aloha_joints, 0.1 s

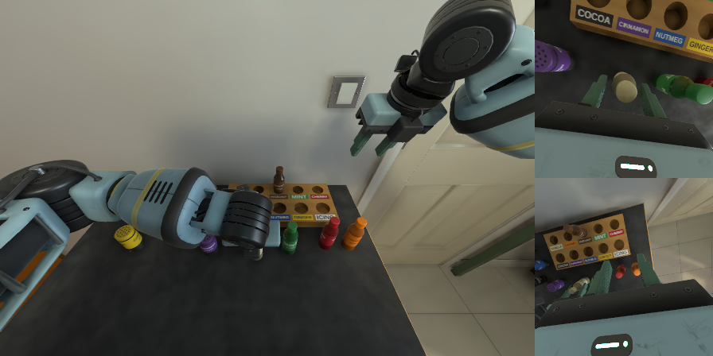R joints 113 42 -59 109 81 -110 61, 508 -216 1142, 34 1 -94, 1 -100 0, 45. L joints 108 20 -93 122 64 -93 102, 410 32 929, 34 1 -94, 0 -100 -1, 57. Torso joints 435. Base. Head 0 42. Camera 182 0 1353, 74 0 -67, 0 -100 0
[1.880, 0.348, -1.623, 2.131, 1.110, -1.627, 1.783, 0.52, 1.975, 0.739, -1.032, 1.910, 1.417, -1.925, 1.068, 0.41, 0.435, 0.000, 0.000, 0.000, 0.002, 0.733]

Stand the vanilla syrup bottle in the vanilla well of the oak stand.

[1.861, 0.348, -1.640, 2.113, 1.080, -1.607, 1.765, 0.52, 1.975, 0.739, -1.032, 1.910, 1.417, -1.925, 1.068, 0.41, 0.435, 0.000, 0.000, 0.000, 0.003, 0.733]
